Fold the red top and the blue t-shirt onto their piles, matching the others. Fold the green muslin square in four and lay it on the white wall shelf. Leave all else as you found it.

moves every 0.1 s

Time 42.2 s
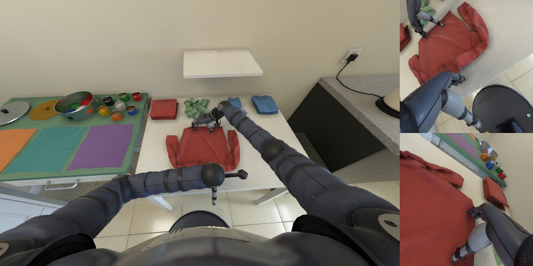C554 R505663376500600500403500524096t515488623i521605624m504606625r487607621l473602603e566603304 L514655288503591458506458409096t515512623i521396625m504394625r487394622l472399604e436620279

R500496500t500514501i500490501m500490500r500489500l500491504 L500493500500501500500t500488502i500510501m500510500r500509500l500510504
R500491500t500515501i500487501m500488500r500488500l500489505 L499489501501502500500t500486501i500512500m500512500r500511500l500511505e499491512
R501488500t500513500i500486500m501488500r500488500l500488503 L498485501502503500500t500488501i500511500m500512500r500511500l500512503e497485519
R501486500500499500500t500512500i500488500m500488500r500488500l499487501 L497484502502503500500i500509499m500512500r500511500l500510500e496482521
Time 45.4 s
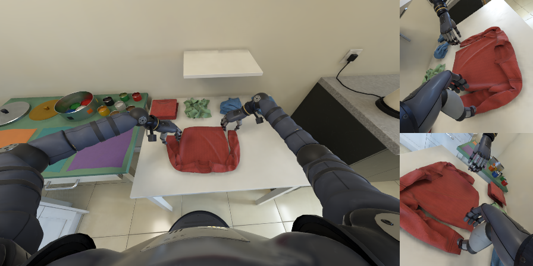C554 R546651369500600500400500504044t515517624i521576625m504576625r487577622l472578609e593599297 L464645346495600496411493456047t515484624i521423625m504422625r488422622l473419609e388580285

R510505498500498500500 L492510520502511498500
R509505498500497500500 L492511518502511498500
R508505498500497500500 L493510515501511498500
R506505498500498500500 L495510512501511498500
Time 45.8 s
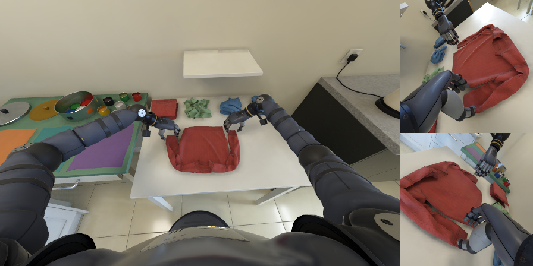C554 R550653368500600500400500500044t515517624i521576625m504576625r487577622l472578609e594599296 L461650354497600498404497471047t515484624i521423625m504422625r488422622l473419609e393584288

R505506498500498500500 L496510510501511498500
R503506499500498500500 L497510506501509498500
R501506500 L498510504501506498500
R500507500500499500500 L499511502
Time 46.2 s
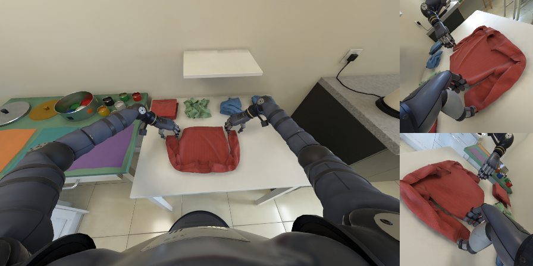C554 R551655367500600500400500497044t515517624i521576625m504576625r487577622l472578609e594600296 L459654357500600499401500483047t515484624i521423625m504422625r488422622l473419609e398587290

R500509500 L499511501
R500510500 L500511501
R500511500 L500512501
R500511499 L500512500
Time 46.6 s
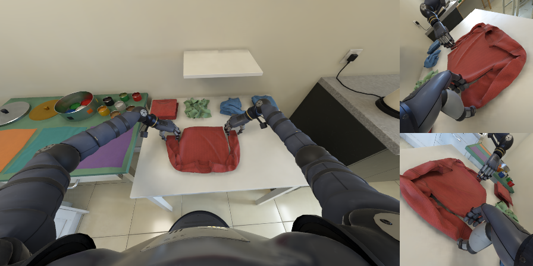C554 R551660368500600500400500497044t515517624i521576625m504576625r487577622l472578609e592601297 L459659358501600500401501484047t515484624i521423625m504422625r488422622l473419609e400589290

R500511499 L499511500
R500508500 L500508500
R499506500 L500505500
R500503500 L500503500
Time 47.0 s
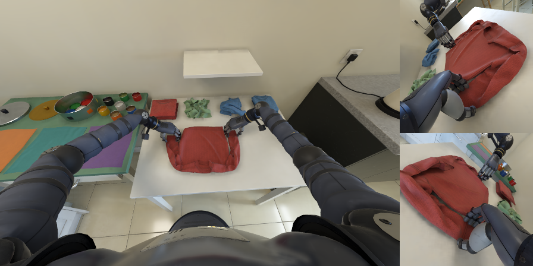C554 R551663367500600500400500497043t515517624i521576625m504575625r487577622l472578609e591601297 L459663358501600500401501484047t515484624i521423625m504422625r488422622l473419609e402591290

hold
Lm500501500
Rm500501500
Rt500504500i500496500m500497500r500496500l500496500 Lt500496500i500504500m500504500r500505500l500504500
Rt500505500m500496500r500495500l500495500 Lt500495500i500505500m500505500l500505500
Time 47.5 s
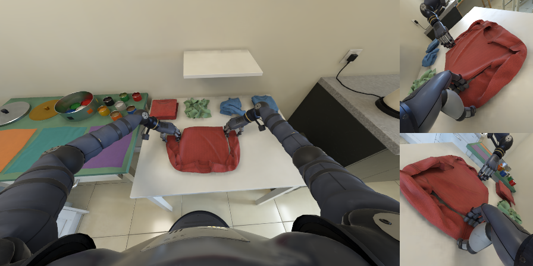C554 R551663368499600501400499497043t515518624i521576625m504575625r487576622l472578609e591601297 L459663358501600500401501484046t515484624i521423625m504423625r488422622l473420609e402591291

Ri500496500r500495500l500495500 Li500505500r500506500
Rt500504500i500495500m500496500r500495500l500495500 Lt500496500i500505500m500505500r500506500l500505500
Rt500503500m500496500r500495500l500495500 Lt500496500i500505500m500504500r500506500l500505500
Rt500503500i500496500r500495500l500495500 Lt500496500i500505500m500504500r500506500l500505500
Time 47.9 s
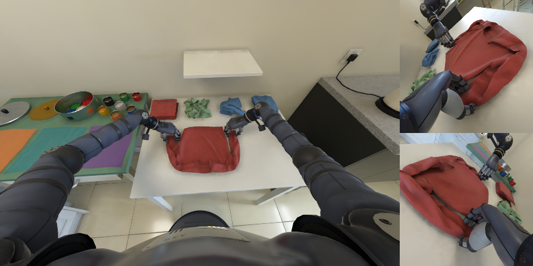C554 R551663368499600501400499497032t515523624i521570625m504570625r487569622l472571609e591602297 L459663358501600500401501484034t515478624i521430625m504429625r488430622l473427609e402591291

Rt500503500i500495500m500496501r500495500l500495500 Lt500496500i500505500m500504500r500506500l500505500
Rt500504500m500496501r500495500l500495500 Lt500496500i500505500m500504500r500506499l500505500
Ri500495500r500495500l500495500 Lt500496500i500505500m500504500r500506499l500505500
Rt500504500i500495500m500495500r500495500l500494500 Lt500496500i500505500m500504500r500506500l500505500
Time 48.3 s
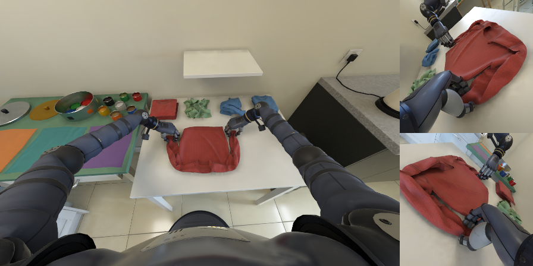C554 R551663368499600501400499497024t515527624i521566625m504565625r487563622l472565609e591601297 L459663358501600500401501484025t515474624i521435626m504434625r488437621l473433609e402591291

Rt500504500i500495500m500495500r500495500l501494500 Lt500495500i500505500m500504500l500505500
Rt499504500i500495500m500495500r500495500l501494500 Lt500495500i500506500m500504501r500505500l500505500
Rt499504500i500495500m500495500r500495500l500494500 Lt500495500i500506500m500504501r500506500l500505500
Rt500504500i500495500m500495500r500495500l500495500 Lt500495500i500506500m500505500r500506500l500505500
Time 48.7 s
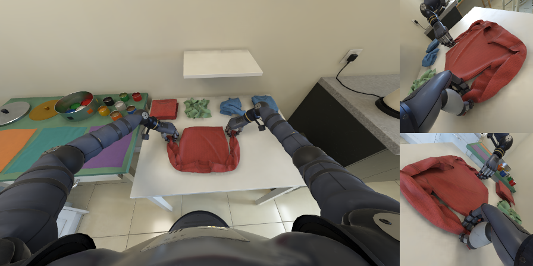C554 R551663368499600501400499497014t515531624i521560625m504559625r487557622l473557609e591601297 L459663358501600500401501484014t516469625i521442626m504439626r488443622l472439609e402591291

Rt500505500i500495500m500496500r500495500l500495500 Lt499495500i500506500m500506500r500505500l500505500
Rt500505500i500495500m500496500r500495500l500494500 Lt499495500i500507500m500505500r500506500l500505500
Rt500505500i500495500m500496500r500495500l500494500 Lt500494500i500507499m500505500r500506500l500505500
Rt500505500i500494500m500496500r500494500 Lt500493500i500508498m500506500l500505500
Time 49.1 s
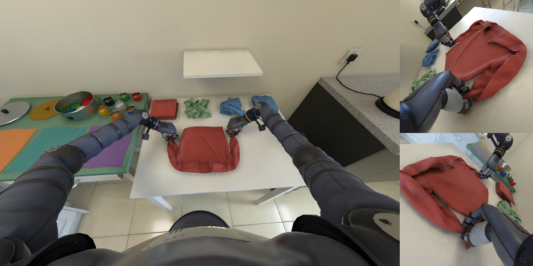C554 R551663368499600501400499497005t515535625i521555626m504555625r487552622l472552610e591601297 L459663358501600500401501484007t515466625i521446627m504444626r487449622l472444609e402591291

Rt500506500i500493499m500495500 Lt500496499m500506500l500505500
Rt500508499i500492498m500495500 Li500504499m500506500l500504500
Rt500504499m500494500 Lt501486496i499507498m500503498
Rt501513496i499493497m500497498 Lt502471490i498514495m501506496
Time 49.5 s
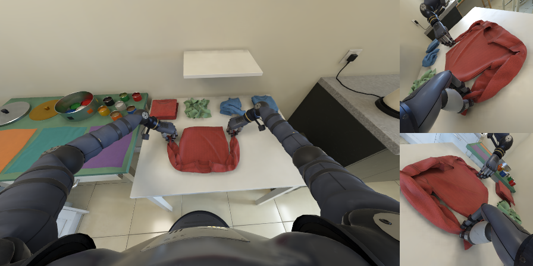C554 R551663368499600501400499497002t515534626i522551626m504551626r487547622l472548609e591601297 L459663358501600500401501484005t515468626i522448626m504448626r487453622l472450609e402591291

Rt503528489i498486494m501493496 Lt504458481i497521490m501509494
Rt505541481i497480490m501491494 Lt505456478i497524489m501511494
Rt506544478i497476489m501489494
hold
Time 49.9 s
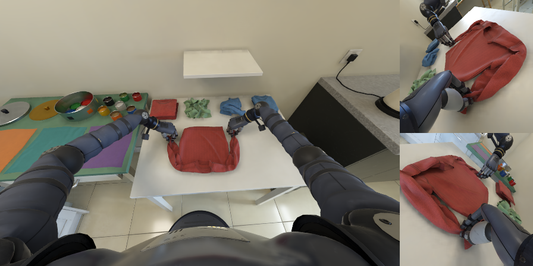C554 R551663368500600501400500497000t515537626i522551626m504552626r487547622l472548609e591601297 L459663358501600500401501484002t515464626i521448626m503447626r487453622l472451609e402591291

Lm501512494
Lt505457478
Rm501488494 Lm502512494
Rt506543477 Li497525488
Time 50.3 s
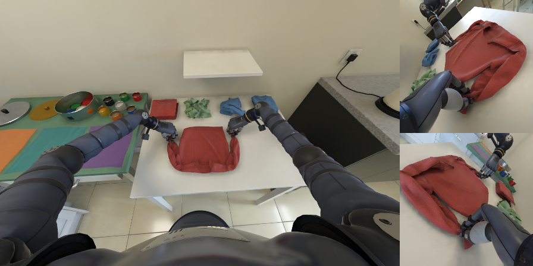C554 R551663368500600501400500497000t515536626i521551626m503552626r487547622l472548609e591601297 L459663358501600500401501484002t515464626i521448626m502447626r487453622l472451609e402591291

R502499500 L499498501
R504493500499502500500 L496492500500499500500t505457477e493493500
R509486501499504500500e513494497 L493486498500497500500
R514481500500506500500 L490481497500494500500
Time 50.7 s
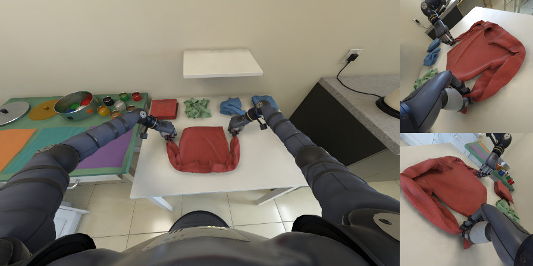C554 R553660367500600500400500499000t514537626i521551626m502551626r487547622l472548609e593600296 L458660357500600500402500482002t515464626i522448626m504446626r487453622l472451609e399589289

R518482500500509500500 L486483494500491500500
R521489499500512500500 L483488493500488500500
R524494498500515500500 L481494492500486500500
R526496496500516500500 L480496491500486500500
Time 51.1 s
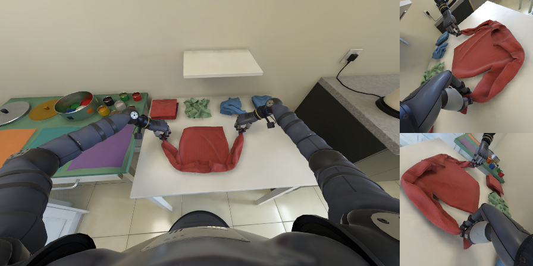C554 R560655368500600500401500514000t514537626i521551626m502551626r487547622l472548609e602599291 L452655355500600500405500468002t515464626i522448626m504446626r487453622l472451609e389585284

R526497495500515500500 L480497490500486500500
R526498493500515500500 L480498488500485500500
R526498493500516500500 L481499488500485500500
R525499492500516500500 L482499488500485500500
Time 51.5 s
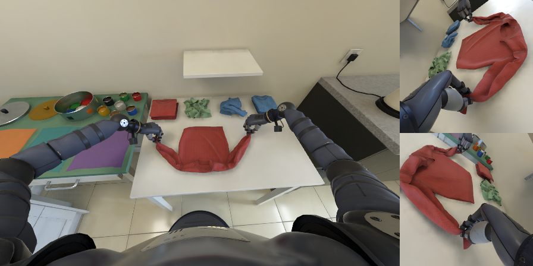C554 R573653365500600500408500539000t514537625i521551626m502552626r487547622l472548609e611599282 L442653350500600500416500446002t514464626i522448626m504446626r487453622l472451609e381582275

R524500491500515500500 L484500488500486500500e485490483
R524501489500515500500 L485501486500486500500e486490483
R524501487500516500500 L486500485500485500500
R524500485500516500500 L486500484500485500500
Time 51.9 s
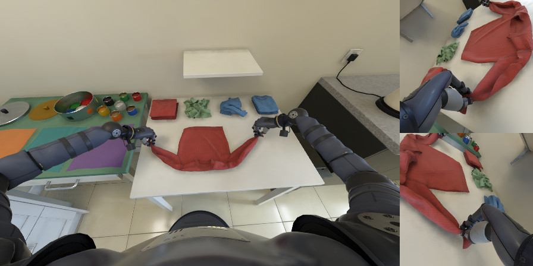C554 R583654360500600500420500559000t514539625i522551626m502551626r487547622l472548609e619597271 L435654344500600500430500429002t514464625i522448626m504446626r487453622l472451609e375578267

R522500483500515500500 L487500484500486500500
R520500483500514500500 L489500485500487500500
R517500485500512500500 L491500487499489500500
R513500489500509500500 L493500490500491500500
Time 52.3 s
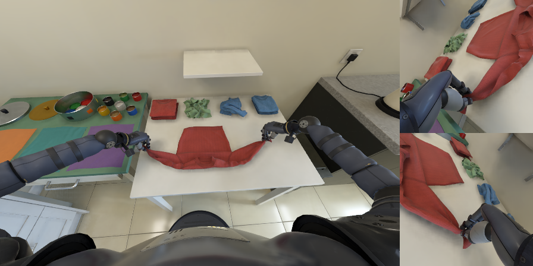C554 R591653354500600500432500573000t513539625i522551626m502551626r487547622l472548609e626592261 L431653339500600500443500418002t513464625i522448626m504446627r487452622l472451609e371577260

R507500493500505500500 L496500494500495500500
R503500497 L499500498500498500500
L500500500
hold
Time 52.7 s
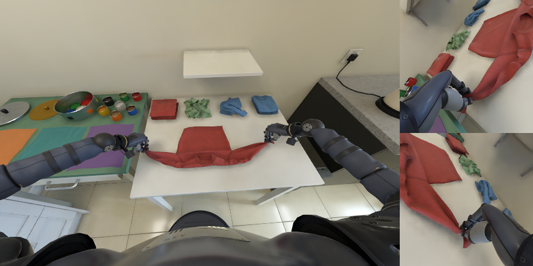C554 R594653352500600500437500578000t513539625i522551626m502551626r487547622l472548609e628590259 L430653337500600500448500414002t513464625i522448626m504446627r487452622l472451609e370577257

hold
hold
hold
R500501495500502500500 L500500496500499500500
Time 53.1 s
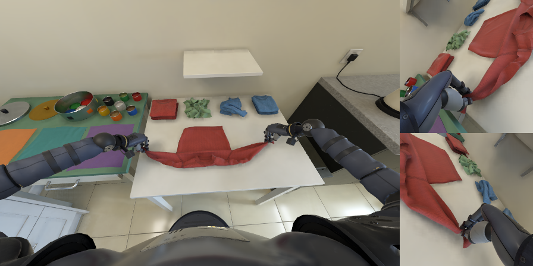C554 R594653351500600500437500578000t513539625i522551626m502551626r487547622l472548609e628590259 L430653336500600500449500414002t513464625i522448626m504446627r487452622l472451609e370577257

R501501489500503500500e508489492 L500501492500497500500
R502501483500504500500t507540478e510485487 L501502488500495500500
R501502479500506500500 L501502486500494500500
R501503480500506500500 L501504486500494500500
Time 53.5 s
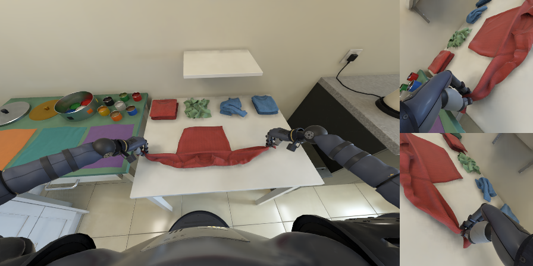C554 R594655344500600500443500582000t513539625i522551626m502551626r487547622l472548609e631585254 L430654331500600500455500411002t513464625i522448626m504446627r487452622l472451609e369577254

R501505484500506500500 L500506487500494500500
R501506489500506500500 L500506489499494500500
R500506492499506500500 L501506491500494500500
R498507495499504500500 L503507493500496500500
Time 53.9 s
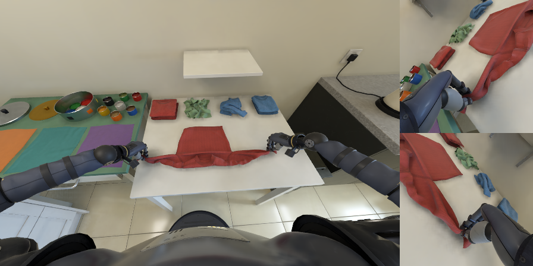C554 R595657339500600500450500587000t513539625i522550626m502551626r487547622l472548609e634581250 L430657327500600500463500407002t513463625i522448626m504446627r487452622l472451609e369578251

R496508497500503500500 L505509494500498500500
R494509499 L506508496500499500500
R494508500 L506507498
R496504500
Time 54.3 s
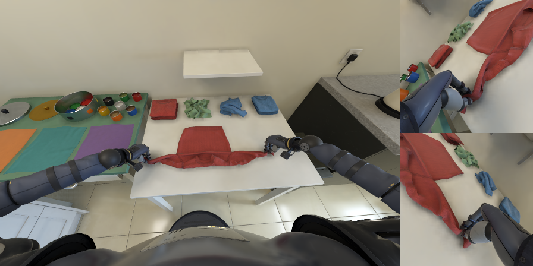C554 R592660339500600500452500588000t513539625i522550626m502551626r487547622l472548609e633584249 L433660325500600500464500407002t513463625i522448626m504446627r487452622l472451609e370581251

L502501500
hold
L500500499
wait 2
Rt507538480i497478489m503489494r500501500l500501500 Lt507459479i497523489m501513493r500500499
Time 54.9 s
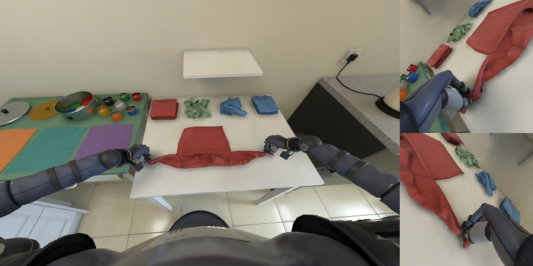C554 R592660339500600500452500588000t513539625i522550626m502551626r487547622l472548609e632584249 L433660325500600500464500407002t513463625i522448626m504446627r487452622l472451609e370582251

Rt505523489i498491495m502499497r499508501l497508501 Lt505474488i499508496m500504496r499492500l499494501
Rt502497498i500510500m501512500r499515501l498517501 Lt503500497i500490500m499489499r500484501l498482501
Rt501481500i499519500m499515499r499522500l500522500 Lt502516499i499481499m499483499r499475501l500476500
Rt502478500i500518500m500514499r501516499 Lt502519500i499481499m500484499r500482500
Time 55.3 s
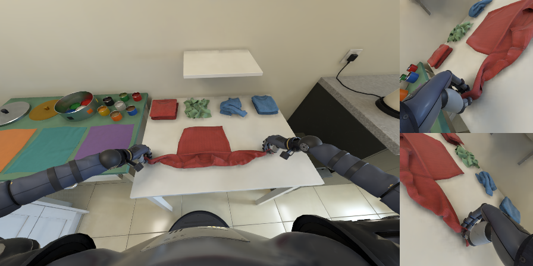C554 R592660339500600500452500588008t514537623i521559626m504561626r486561623l470563610e632584249 L433660325500600500464500407012t515464623i522440626m504436626r487437623l470435611e370581251

Ri500516499m500513499r502508499 Lt500518501i499485499r501490499l502491499
Rt500494500i500506499m500507500r501506500l501506499 Lt500506500i500495500m500497500l501496499
Rr500504500
hold
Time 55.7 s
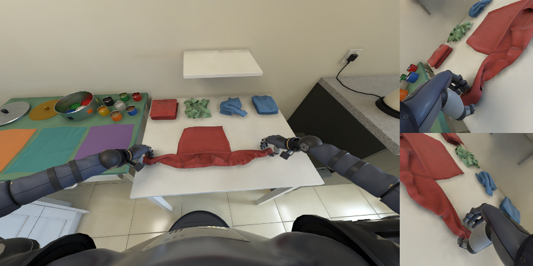C554 R592660339500600500452500588038t515520624i521573625m504573625r488572622l472574609e632584249 L433660325500600500464500407039t515480624i521426625m504427625r488427622l472425609e370581251

Lt500499500i500501500
Rm500499500
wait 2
R500496500t500494500i500506500m500506500r500507500l500506500 L500496500t500506500i500494500m500494500r500493500l500494500
R500492500500499500500t500486500i500514500m500515500r500514500l500514500 L500492500500501500500t500515500i500486500m500485500r500487500l500486500
R500486500500498500500t500478500i500522500m500523500r500520500l501517498 L500486500t500522500i500478500m500481500r500478500l501483498
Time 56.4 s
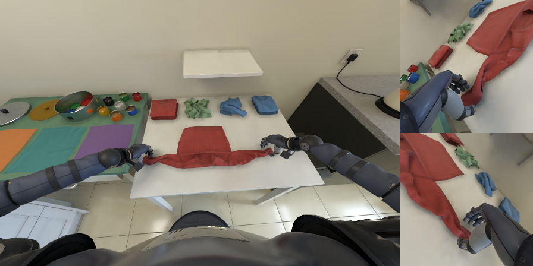C554 R592659339500600500452500588043t515518624i521576625m504575625r487576622l472579609e633583249 L433659325500600500464500407043t515482624i521424626m504424625r488424622l472421609e370581251

R500482500500498500500t500474499i500522501m500526500r500522500l501518495 L500482500500502500500t500525499i500478500m500477500r500474499l501482495
R500480500500498500500t501480499i500516500m500520500r500521500l500514494 L500480500500503500500t500520499i500480499m500479500r500481499l500487495
R500482500500497500500t500488498l500509496 L500482500500503500500l500491496
R499485500500496500500i500505498 L501485501500503500500t500505499r500495500l499494497
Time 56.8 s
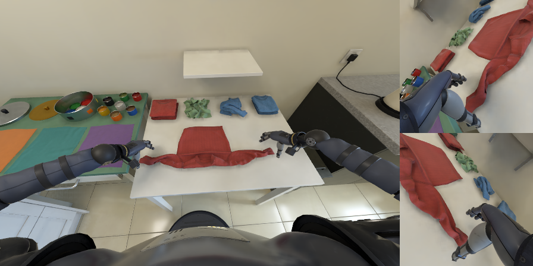C554 R592651339500600500448500586096t515489623i521601626m504605626r487605622l472601604e635578250 L433651325500600500460500408096t515511623i521395624m504395626r488396622l472399604e368577250

R498488500500494500500l500502499 L502488502500505500500
R493490500500492500500l500502499 L504490505500507500500
R488491500500490500500 L508492510500508500500
R481493499500489500500 L514492515500509500500
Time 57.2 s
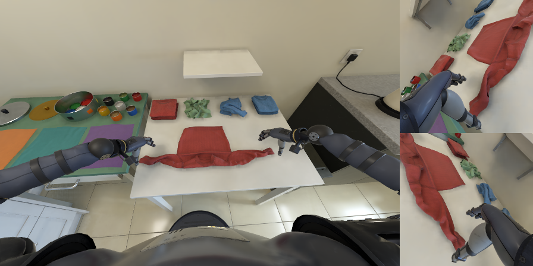C554 R589646339500600500439500579096t515488623i521601626m504606626r487606622l472604602e635577251 L435647328500600500452500412096t515512623i521395625m504393626r488393622l472396603e368575252

R475493499500488500500 L518493519500509500500e508502524
R470494499500488500500 L521494522499509500500e511504528
R467494499500489500500 L523494525500509500500
R464494498500489501500 L526494526500509500500
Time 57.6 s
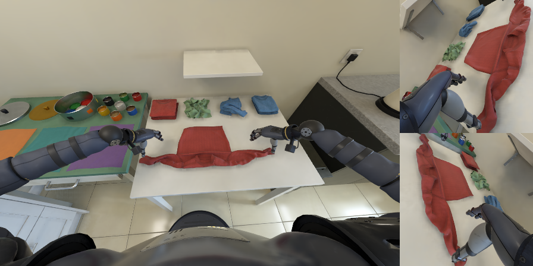C554 R577644338500600500426500567096t515488623i521601626m504606626r487606622l472604602e632583254 L444644337500600500440500420096t515512623i521395625m504393626r488393622l472396603e373577264

R462495498500489501500 L528495527500509500500
R461496499500489500500 L529495527500509500500
R461497499499489500500 L528496527501508500500
R462497498499489500500 L528497525501508500500
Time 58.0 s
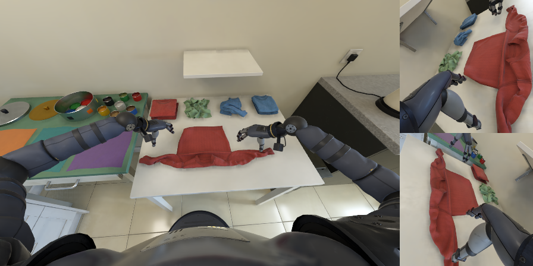C554 R560642338500600500416500554096t515488623i521601626m504606626r487606622l472604602e626591261 L456642349500600500430500428096t515512623i521395625m504393626r488393622l472396603e382580277

R464497498500489500500 L527498522500509500500
R467498498501489500500 L526499518500508500500
R469500499500489501500 L525499516501507500500
R469501499500490501500 L525501515501506499500e521501519
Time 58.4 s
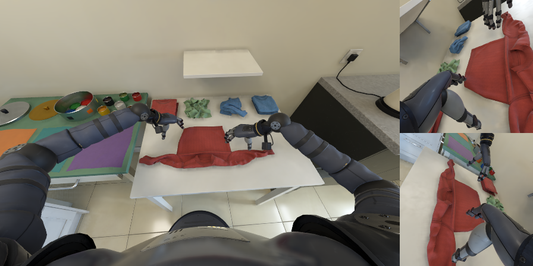C554 R546641337500600500408500539096t515488623i521601626m504606626r487606622l472604602e619598269 L467641357500600500422500437096t515512623i521395625m504393626r488393622l472396603e392582288

R468502499500491500500 L526503514500505499500
R468503498500491500500 L528505514500505500500
R467504498500491500500 L529506513500505500500
R467505499500491500500 L530506513501505500500
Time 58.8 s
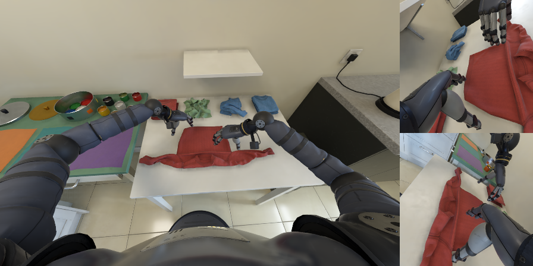C554 R532643336500600500404500526096t515488623i521601626m504606626r487606622l472604602e610603277 L479643363500600499417500444096t515512623i521395625m504393626r488393622l472396603e403584295

R467506499500491500500 L529508513501505500500
R469507498500490500500 L528509512500505500500
R470507498500491501500 L527510511500505500500
R473508499500491501500 L525510509501505500500
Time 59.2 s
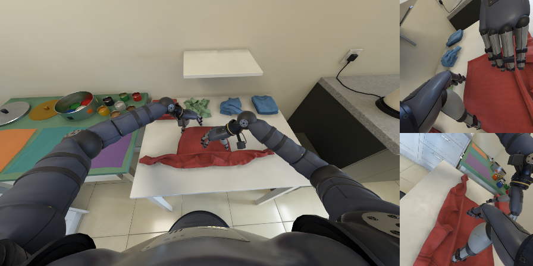C554 R518646336500600499401500513096t515488623i521602626m504606626r487606622l472604602e600607283 L491647368500600499413500450096t515512623i521395625m504393626r488393622l472396603e416586301

R476508499501491500500 L523511508501505500500
R480509498501491500500 L518511507500504500500
R484509499500491500500 L515511505500504500500
R490509499500492500500 L510511504501504500500
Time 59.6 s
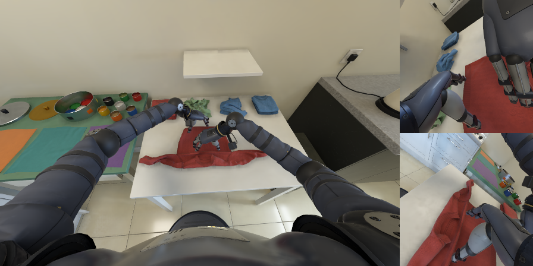C554 R509650335500600500400500499096t515488623i521602626m504606626r487606622l472604602e593609288 L499652372500600500410500456096t515512623i521395625m504393626r488393622l472396603e427589304

R494510500500494500500 L506510503501503500500
R497511500 L503510502500502500500
R498512499 L503511501
R498514499 L502513500
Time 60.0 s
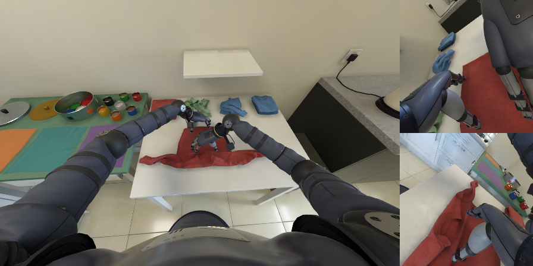C554 R508654335500600500400500493096t515488623i521602626m504606626r487606622l472604602e590610288 L501656373500600500409500460096t515512623i521395625m504393626r488393622l472396603e432591304

R498515500 L502513500
R499515500 L501513501
R500515500 L501512501
R500512500 L500509500
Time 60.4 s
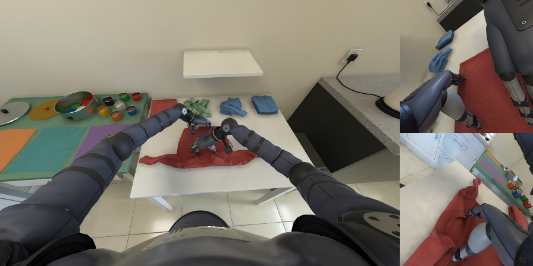C554 R507661335500600500400500494096t515488623i521602625m504606626r487606622l472604602e589612287 L502662373500600500409500460096t515512623i521395625m504393626r488393622l472396603e436593303

R500508500 L500506500
R500504499 L500503500
hold
hold
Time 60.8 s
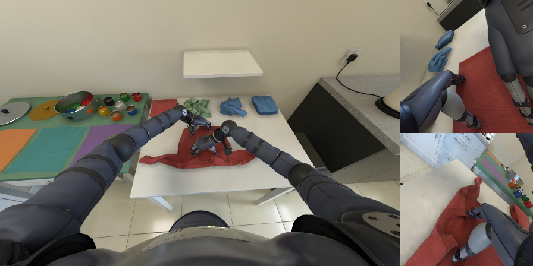C554 R507663335500600500400500494096t515488623i521602625m504606625r487606622l472604602e588613287 L502663373501600500409501460096t515512623i521395625m504393625r488393622l472396603e437594303

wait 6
Lm500501500
hold
hold
hold
hold
hold
Lm499500500
Rm501501499
hold
hold
hold
Lm500501501
Rm500499501
hold
hold
hold
R500501498
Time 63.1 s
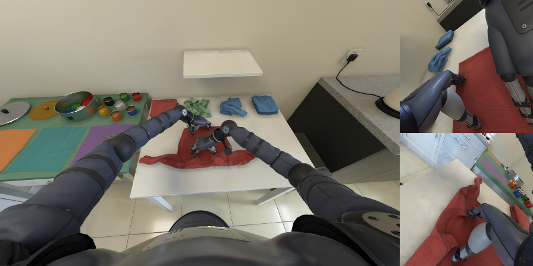C554 R507663335500600500400500494096t515488623i521602625m504606625r487606622l472604602e588613286 L502663373501600500409501460096t515512623i521395625m504394625r488393622l472396603e437594303

R500501495
R501501490
R501500487
R501500485
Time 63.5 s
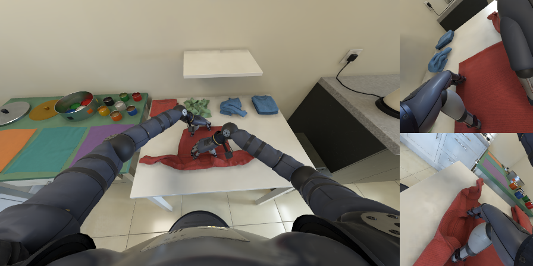C554 R507663332500600500400500494096t515488623i521602625m504606625r487606622l472604602e590613284 L502663373501600500409501460096t515512623i521395625m504394625r488393622l472396603e436594303

R501501484
R501501484
R502500484
R501500484
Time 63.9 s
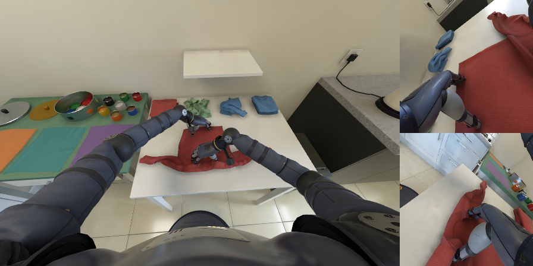C554 R508663324500600500400500494096t515488623i521602625m504606625r487607622l472604602e593614281 L502663373501600500409501460096t515512623i521395625m504394625r488393622l472396603e436594303

R501500484m499500500
R501501484
R501500484m500501500
R501500484m501500500
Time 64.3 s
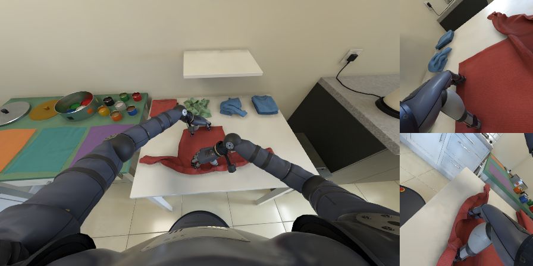C554 R508663318500600500400500494096t515488623i521602625m503606625r487607622l472604602e596615277 L502663373501600500409501460096t515512623i521395625m504394625r488393622l472396603e436594303

R501500484 Lm500500501
R501501484
R501501484
R502500484
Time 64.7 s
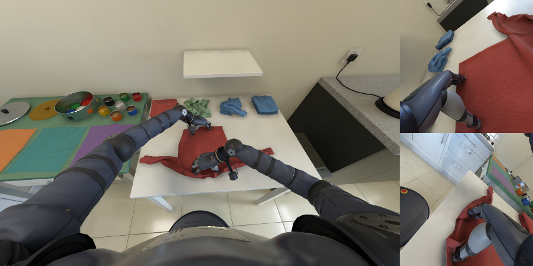C554 R509663310500600500400500494096t515488623i521603625m504606625r487607622l472604602e599615273 L502663373501600500409501460096t515512623i521395625m504394626r488393622l472396603e436594303

R502500484 Lm500500499
R501500485
R500500486
R500500489
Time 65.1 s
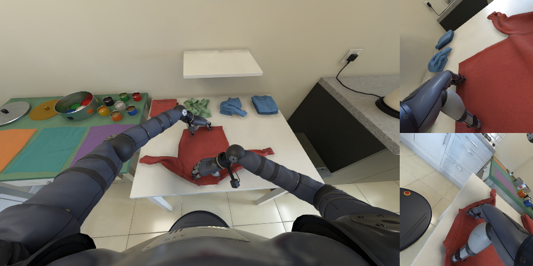C554 R509663303500600500400500494096t515488623i521603625m504606625r487607622l472604602e601615269 L502663373501600500409501460096t515512623i521395625m504394625r488393622l472396603e436594303

R501500493
R501501497 Lm500500501
hold
hold
hold
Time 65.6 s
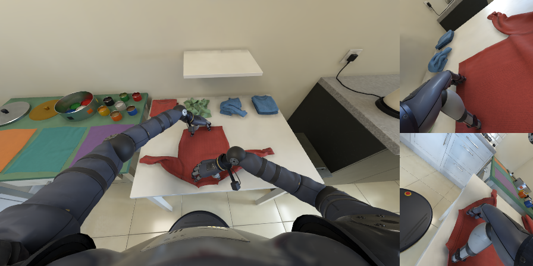C554 R509663302500600500400500494096t515488623i521603625m504606625r487607622l472604602e602615268 L502663373501600500409501460096t515512623i521395625m504394625r488393622l472396603e437594303

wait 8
Rm499500500
Lm499500500
R500500500
hold
hold
Rm501500500
hold
hold
Lm500500501
hold
hold
hold
hold
R501500494
